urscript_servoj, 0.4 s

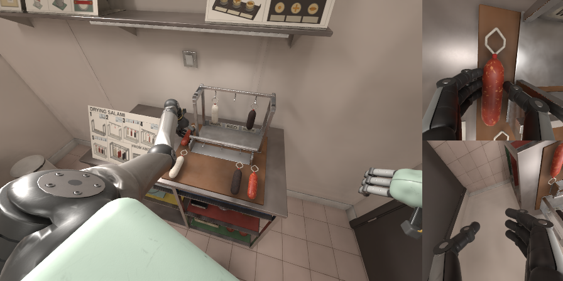R joints 129 51 -116 131 -72 -8 78, 526 -233 1197, 49 -1 -87, 1 100 -1, 45, tips 0 -32 145, 23 31 146, 0 31 147, -23 31 146. L joints 43 19 38 45 -6 -82 71, 653 561 897, 25 -10 -96, 27 -95 17, 36, tips 0 28 145, 23 -25 147, 0 -26 147, -23 -26 147. Torso joints 860. Base. Camera 123 44 1588, 58 37 -72, 54 -84 0
servoj([2.2541, 0.8913, -2.0320, 2.2894, -1.2601, -0.1377, 1.3571]) # right
rq_move(163) # right
set_thumb([0.000, -0.032, 0.145]) # right
set_index([0.023, 0.031, 0.146]) # right
set_middle([0.000, 0.031, 0.147]) # right
set_ring([-0.023, 0.031, 0.146]) # right
servoj([0.7437, 0.3280, 0.6666, 0.7912, -0.0960, -1.4350, 1.2438]) # left
rq_move(182) # left
set_thumb([0.000, 0.028, 0.145]) # left
set_index([0.023, -0.025, 0.147]) # left
set_middle([0.000, -0.026, 0.147]) # left
set_ring([-0.023, -0.026, 0.147]) # left
set_torso([0.860])
set_base([0.000, 0.000, 0.0000])

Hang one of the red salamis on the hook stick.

rq_move(162) # right
set_thumb([0.000, -0.032, 0.144]) # right
set_middle([0.000, 0.031, 0.146]) # right
rq_move(221) # left
set_thumb([0.000, 0.009, 0.139]) # left
set_index([0.023, -0.015, 0.144]) # left
set_middle([0.000, -0.014, 0.144]) # left
set_ring([-0.023, -0.016, 0.145]) # left
set_base([0.000, 0.000, -0.0004])
